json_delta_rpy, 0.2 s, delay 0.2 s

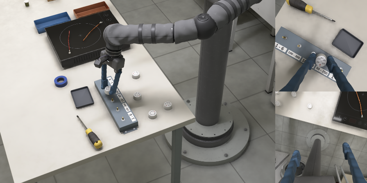R 327 -94 345, 0 0 -100, 11 -99 0, 124. L 714 23 81, 26 2 -96, 6 -100 0, 33. Camera 1427 1086 1327, -45 -55 -71, -75 66 -4

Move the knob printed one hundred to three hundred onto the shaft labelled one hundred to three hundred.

{"left": {"position": {"x": 6.6, "y": 18.9, "z": 1.1}, "rotation": {"roll": -0.2, "pitch": -0.1, "yaw": -14.6}, "grip": 0.00}}
